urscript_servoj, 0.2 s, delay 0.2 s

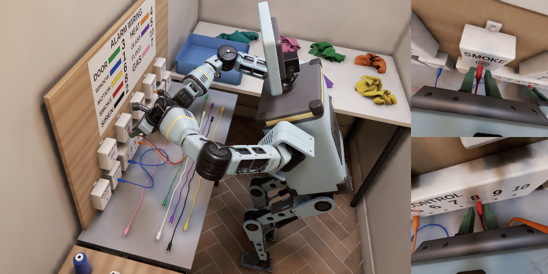R joints 129 8 -111 80 -120 63 -95, 675 -9 875, 64 0 -77, 0 -100 0, 23. L joints -35 138 71 95 73 -62 59, 677 240 1011, 64 0 -76, -1 -100 -1, 23. Torso joints 353. Base. Camera 248 1186 1975, 11 -72 -69, -97 -22 9
servoj([2.2533, 0.1446, -1.9344, 1.3932, -2.0949, 1.0929, -1.6578]) # right
rq_move(201) # right
servoj([-0.6158, 2.4066, 1.2375, 1.6577, 1.2817, -1.0816, 1.0233]) # left
rq_move(202) # left
set_torso([0.353])
set_base([0.000, 0.000, 0.0000])

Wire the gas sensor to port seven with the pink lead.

servoj([2.2932, 0.1685, -1.9222, 1.4918, -2.0912, 1.1544, -1.5961]) # right
servoj([-0.5162, 2.3030, 1.2522, 1.8041, 1.3397, -1.1966, 1.0536]) # left
